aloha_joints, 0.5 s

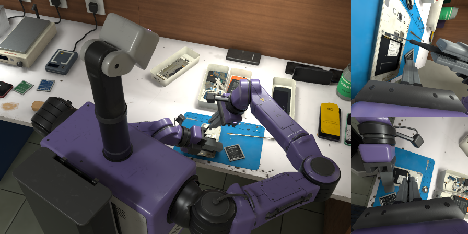R joints 84 36 90 99 82 79 -102, 477 -12 92, -11 46 -88, 69 68 27, 7. L joints 17 31 125 123 1 52 91, 442 -57 33, 57 -67 -47, 23 -42 88, 0. Torso joints 612. Base. Camera -346 -445 1165, 54 39 -75, 58 -81 0
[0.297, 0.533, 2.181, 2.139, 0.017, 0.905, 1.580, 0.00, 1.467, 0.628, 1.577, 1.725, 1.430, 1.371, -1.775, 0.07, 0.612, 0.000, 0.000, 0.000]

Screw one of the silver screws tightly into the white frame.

[0.297, 0.534, 2.182, 2.139, 0.018, 0.904, 1.580, 0.00, 1.717, 0.317, 1.383, 1.614, 1.288, 1.598, -2.404, 0.00, 0.612, 0.000, 0.000, -0.001]
